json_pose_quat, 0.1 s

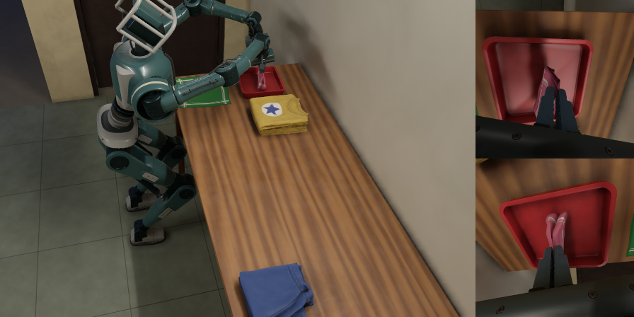R 597 73 131, 18 28 -94, -98 7 -17, 3. L 614 166 137, 21 -8 -97, 94 -24 22, 5. Base. Camera -60 -1669 1384, 22 67 -71, 96 -26 5
{"right": {"position": [0.597, 0.073, 0.131], "rotation": [0.165, -0.682, 0.712, 0.038], "gripper": 0.003}, "left": {"position": [0.614, 0.166, 0.137], "rotation": [0.095, 0.785, 0.609, 0.060], "gripper": 0.005}, "base": [0.000, 0.000, 0.000]}

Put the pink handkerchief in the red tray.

{"right": {"position": [0.607, 0.071, 0.142], "rotation": [0.179, -0.703, 0.688, -0.013], "gripper": 0.000}, "left": {"position": [0.617, 0.166, 0.143], "rotation": [0.114, 0.786, 0.603, 0.077], "gripper": 0.007}}
